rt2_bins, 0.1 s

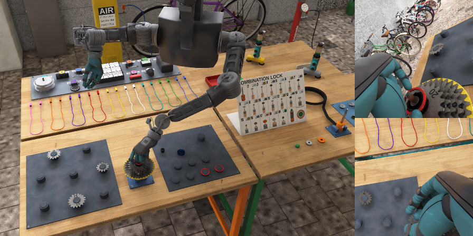R 497 -399 382, 79 -21 -58, -56 15 -81, 13, tips 15 33 124, 24 61 125, 6 61 125, -10 40 66. L 681 -111 114, 23 -11 -97, -83 49 -26, 23, tips 16 -20 107, 17 -72 108, 6 -45 63, -10 -43 56. Base. Camera 1690 256 1303, -74 -14 -65, -20 98 2

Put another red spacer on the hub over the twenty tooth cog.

0 128 128 128 128 128 128 219 128 128 128 128 128 128 128 128 128 128 128 128 128 128 127 134 138 128 233 128 128 128 128 128 128 128 128 128 128 128 128 128 128 128
